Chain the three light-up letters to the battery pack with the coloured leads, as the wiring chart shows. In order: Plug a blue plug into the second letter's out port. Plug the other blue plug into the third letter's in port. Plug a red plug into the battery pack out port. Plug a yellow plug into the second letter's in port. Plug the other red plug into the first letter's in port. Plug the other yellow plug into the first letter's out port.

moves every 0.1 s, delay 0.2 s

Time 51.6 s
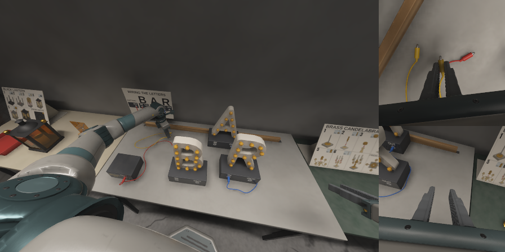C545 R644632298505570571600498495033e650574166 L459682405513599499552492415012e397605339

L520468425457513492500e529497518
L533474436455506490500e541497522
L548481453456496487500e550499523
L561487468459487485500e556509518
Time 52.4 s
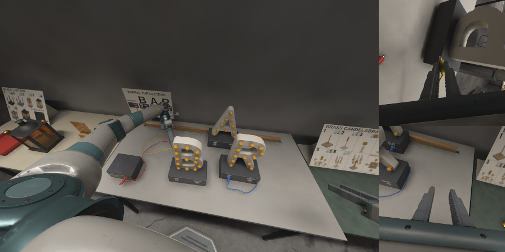C545 R644632298505571571600498495033e649574166 L477666368531561427532421447012e413604346

L592512508503458500500
L591517512508456502500
L587522516511455504500
L583525518513455504500
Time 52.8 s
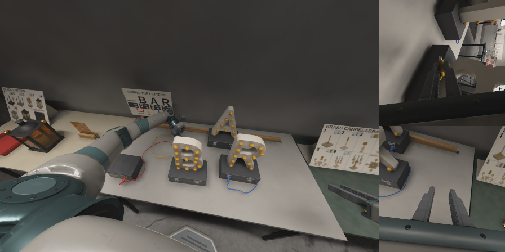C545 R644632298505571571600498495033e649575165 L505669368560552439542415469012e416613342

L575525520514458503500
L564524521513464502500
L546519522510475500500
L529515521507485500500
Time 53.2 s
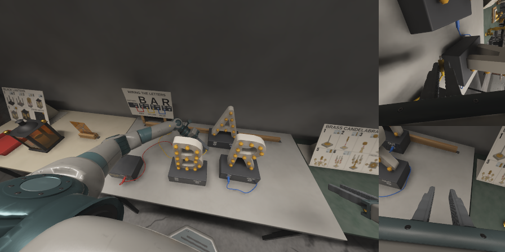C545 R644632298505571571600498495033e650574166 L531678374576562477559421483012e415619337

L514509516
hold
L501501504501498500500
hold
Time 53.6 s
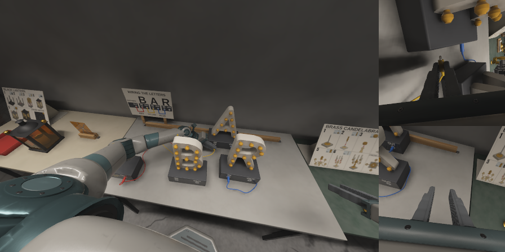C545 R644632298505571571600498495033e649574166 L543683380578563499563423489012e421623336

hold
hold
L499502504501499499500
L499504509502497499500
